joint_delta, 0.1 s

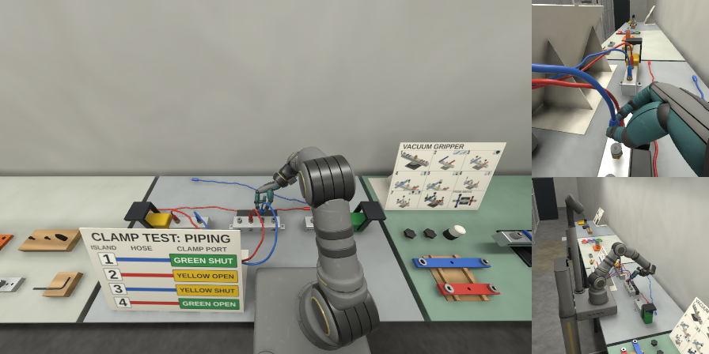R joints -18 35 -15 100 -126 -87 97, 358 170 132, -71 12 -69, 20 98 -3, 1, tips 12 30 104, 13 50 105, 6 38 53. Torso joints 581. Base. Camera 18 159 700, 66 0 -75, -1 -100 0

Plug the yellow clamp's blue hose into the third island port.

R505517503501505506483499t504523489i505476488m500500500 B500500500
